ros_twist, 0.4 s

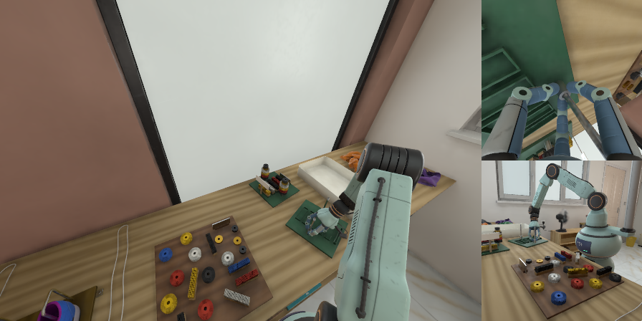R 296 -333 39, 17 46 -87, 45 75 48, 16, tips 0 -13 145, 14 9 146, -15 10 147. Base. Camera 48 172 780, 73 -36 -58, -44 -90 0

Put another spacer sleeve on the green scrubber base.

twist: {linear: {x: 0.000, y: 0.002, z: 0.003}, angular: {x: 0.00, y: 0.00, z: 0.00}}
gripper: {position: 0.018}
thumb: {thumb_x: 0.000, thumb_y: -0.011, thumb_z: 0.001}
index: {index_x: 0.026, index_y: 0.016, index_z: 0.012}
middle: {middle_x: -0.029, middle_y: 0.021, middle_z: 0.014}
cmd_vel: {linear: {x: 0.000, y: 0.000}, angular: {z: 0.000}}
